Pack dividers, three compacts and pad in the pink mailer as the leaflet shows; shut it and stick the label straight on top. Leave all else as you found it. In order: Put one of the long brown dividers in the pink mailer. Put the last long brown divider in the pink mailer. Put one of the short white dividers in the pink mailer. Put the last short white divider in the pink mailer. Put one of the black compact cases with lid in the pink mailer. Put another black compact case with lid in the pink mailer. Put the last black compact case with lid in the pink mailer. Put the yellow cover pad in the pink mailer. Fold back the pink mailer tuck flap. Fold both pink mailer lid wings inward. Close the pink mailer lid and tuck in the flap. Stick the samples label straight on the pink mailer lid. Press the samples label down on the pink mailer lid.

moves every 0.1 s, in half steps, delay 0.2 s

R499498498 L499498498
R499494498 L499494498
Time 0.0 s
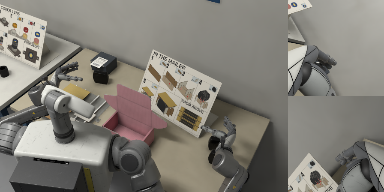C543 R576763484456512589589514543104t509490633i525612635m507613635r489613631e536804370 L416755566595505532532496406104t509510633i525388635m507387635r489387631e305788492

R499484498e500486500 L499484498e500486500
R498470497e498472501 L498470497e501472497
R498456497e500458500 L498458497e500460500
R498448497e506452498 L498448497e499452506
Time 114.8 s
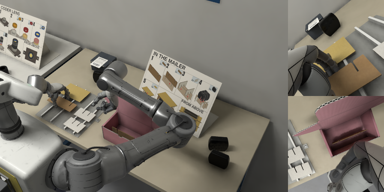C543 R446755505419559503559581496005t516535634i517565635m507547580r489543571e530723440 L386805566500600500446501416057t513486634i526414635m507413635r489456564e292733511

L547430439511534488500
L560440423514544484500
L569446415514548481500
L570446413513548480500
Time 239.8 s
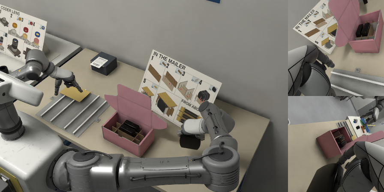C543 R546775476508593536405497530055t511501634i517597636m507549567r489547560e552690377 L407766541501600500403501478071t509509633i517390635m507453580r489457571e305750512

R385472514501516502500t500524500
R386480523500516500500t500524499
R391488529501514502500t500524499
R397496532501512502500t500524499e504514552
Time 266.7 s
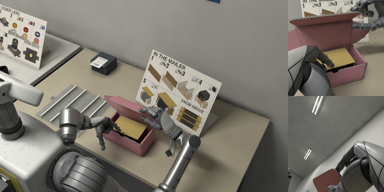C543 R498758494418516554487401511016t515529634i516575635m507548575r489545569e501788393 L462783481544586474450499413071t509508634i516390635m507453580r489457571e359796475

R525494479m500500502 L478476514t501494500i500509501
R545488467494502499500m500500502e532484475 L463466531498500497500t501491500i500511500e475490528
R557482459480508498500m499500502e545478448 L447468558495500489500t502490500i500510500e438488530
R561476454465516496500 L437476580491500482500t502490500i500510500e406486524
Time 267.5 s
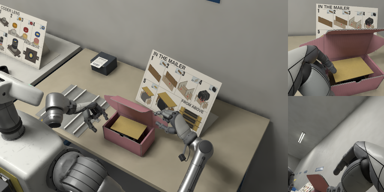C543 R515754483426536557487409540015t515529634i516573635m507547579r489543571e513782377 L447775500554577467450499414042t512491634i516411636m507453580r489457571e342792481

R533510503440528514500 L434486597487498475500t501491500i500511500
R522522519444530524500 L442486599487498475500t501493501i500506500
R517530530446530530500 L458486602486500474500t501493501i500505500
R516534533450528537500e542436492 L490490599485500472500t499500500i500505499
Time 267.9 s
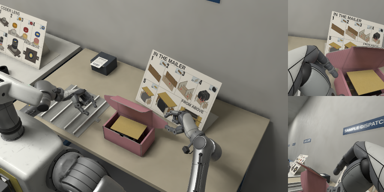C543 R524755480433556550503435576015t515529634i516573635m507547580r489543571e526767359 L435771520566564460449499414023t514478634i516424636m507453580r489457571e321786483

R516536533456528542500e534450502 L535494585485500472500t500499500i500502500
R518538529461530546500 L567500564487500475500t501497500
R516538525466528548500 L570502543490500480500t501492499i501504499
R513532520475524542500 L551500524492498488500t501497500i499500500
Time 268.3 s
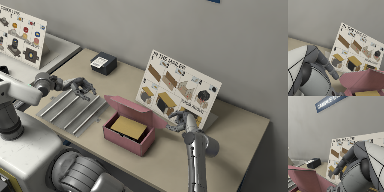C543 R527762487427553544532470590015t515529634i516573635m507547580r489543571e535754357 L436769539576545453448500415018t514475635i517428636m507453580r489457571e318781489

R507524515481520533500 L524500508497498495500i499499500
R502514511488514522500
Lt500501500
R498500501
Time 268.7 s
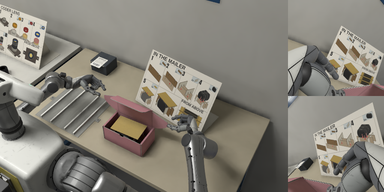C543 R530768491421539548551498586015t515529634i516573635m507547580r489543571e537752358 L445768544579537451448500415014t515471634i516428635m507453580r489457571e328782494

hold
hold
R497498499500500500500
R497498499
hold
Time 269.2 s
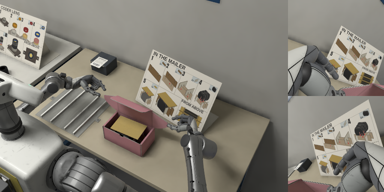C543 R530768492421537548552500585015t515529634i516573635m507547580r489543571e537752359 L445769544579537452448500415015t515471634i516428635m507453580r489457571e328783493

hold
R484504505 L512504490t500499500i500501500
R473510513500502500500t500505499i500495499 L524510482500502500500
R466512517t500501500i500499500 L529512479
R466512517t500504499i500496499 L528512480
R469512515t500510498i501490498m500500497r500500497 L526512481
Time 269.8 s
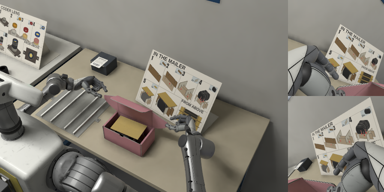C543 R528770493421538549553500585014t515530634i516572635m507547580r489543571e537753360 L448770542579537451447500415014t515471634i516428635m507453580r489457571e330784493

R475510513t500501500i500499500m500500501r500501500 L521510484
R484506508t499495501i499504501m500500501r500500501 L512504490
R492500503 L504500495
hold
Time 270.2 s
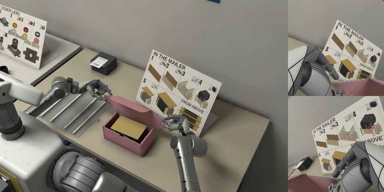C543 R522773497421537549553500585003t516537633i517565634m507547578r489544570e536755362 L454773539579537451447500415014t515470634i516428635m507453580r489457571e334786491

hold
Rt500502500i500499500 Lt500498500i500502500
Rt501505500i501496500 Lt501495500i500505500
Lt501495500i500505500
Rt500504500i500496500 Lt501495500i501506500
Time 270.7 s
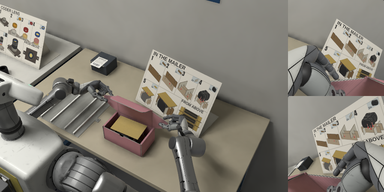C543 R521773497421537549553500585013t515530634i516570635m507547580r489543571e535756363 L455773538579537451447500415013t515470634i516429636m507453580r489457571e335786490

Rt501503500i500496500 Lt501495500i501506500
Rt500503500i500496500 Lt501495500i501506500
Rt500503500i500496500 Lt501495500i501506500
Rt500503500i500496500 Lt501496500i501506500
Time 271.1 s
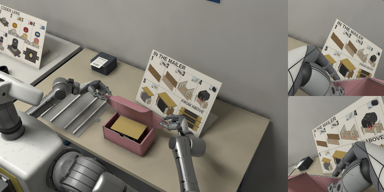C543 R521773497421537549553500585005t516535634i517565635m507547580r489543571e535756363 L455773538579537451447500415003t516463634i517436636m507453580r489457571e335786490

Rt500503500i500496500 Lt501495500i500506500
Rt501503500i501496500 Lt501497500
Rt501503500i501495500 Lt501489496i502512495m500500499r500500499
Rt501504500 Lt502477490i504523489m500500496r500500497
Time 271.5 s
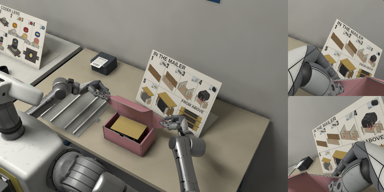C543 R521773497421537549553500585000t517539634i517560635m507547580r489543571e535756363 L455773538579537451447500415000t517459635i518442636m507453580r489457571e335786490

Rt500504499i500495498 Lt504467483i506530483
Rt502516494i503484493m500500497r500500498 Lt504467484i505528484m500500497r500500497
Rt503526488i505474486r500500497 Lt504468484i506531483m500500497r500500497
Rt503530486i505471484m500500496r500500497 Lt504469485m500500497r500500497
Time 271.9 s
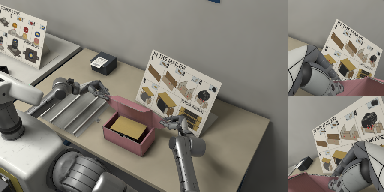C543 R521773497421537549553500585000t517541634i518557636m507547580r489543571e535756363 L455773538579537451447500415000t517457634i519445636m507453577r489457568e335786490

Rt503529486i505470484m500500497r500500497 Lt503468485m500500497r500499497
Rt503529486m500500497r500500497 Lt504468485m500500497r500499497
Rt503529486m500500497r500500497 Lt504468485m500500497r500499497e473474529
Rt503529486i506471484m500500497r500501497 Lt504468485m500500497e444446557
